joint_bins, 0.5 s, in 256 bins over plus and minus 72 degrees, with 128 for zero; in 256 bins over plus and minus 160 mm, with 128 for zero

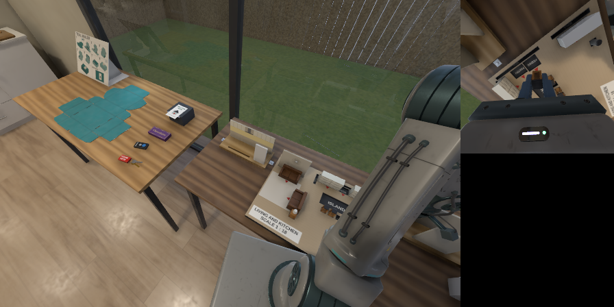R joints 10 33 -39 124 37 35 59, 361 -278 132, 0 0 -100, -70 71 -1, 19. Torso joints 552. Base. Camera -4 172 777, 60 19 -78, 30 -95 0

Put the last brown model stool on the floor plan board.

124 128 151 140 129 108 101 27 128 128 128 128
